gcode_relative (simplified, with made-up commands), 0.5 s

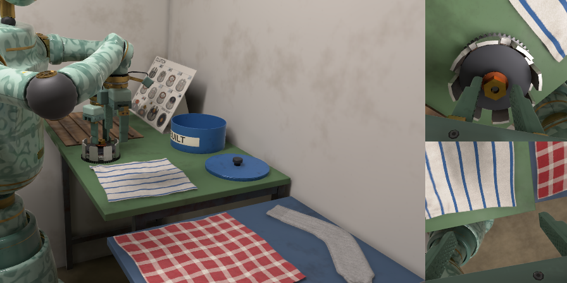R 407 -176 187, 0 0 -100, 43 -90 0, 110. L 322 106 66, 0 0 -100, -58 -82 0, 38. Base. Camera 541 -1266 537, 11 94 -32, 99 -9 7

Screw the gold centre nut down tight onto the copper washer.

T2 G91 G1 X-0.3 Y0.0 Z0.0 A0.1 B0.0 C12.2 S38.3
